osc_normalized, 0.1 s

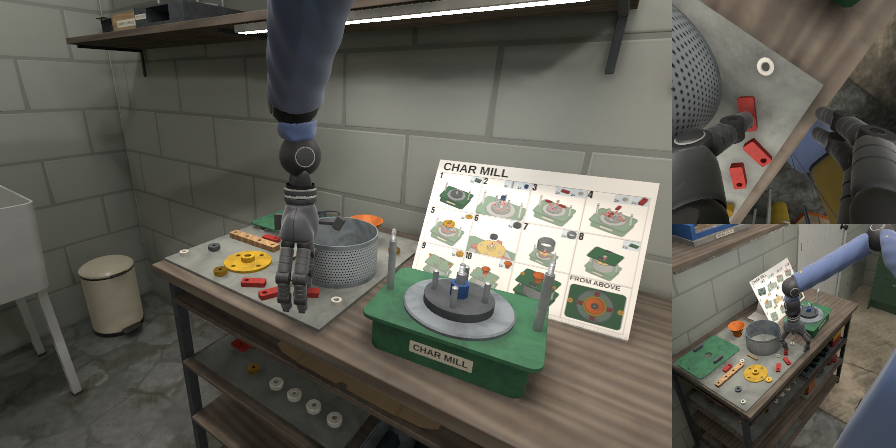R 723 -221 52, -7 -7 -100, -75 -66 10, 80, tips 0 -52 177, 15 51 178, -15 50 178. Base. Camera 351 -758 433, 61 71 -35, 76 -65 1

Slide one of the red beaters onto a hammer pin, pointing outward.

[-0.001, 0.005, -0.015, 0.000, 0.000, 0.000, -0.05, 0.000, 0.000, 0.000, 0.000, 0.000, 0.000, 0.000, 0.000, 0.000, 0.000, 0.000, 0.000]
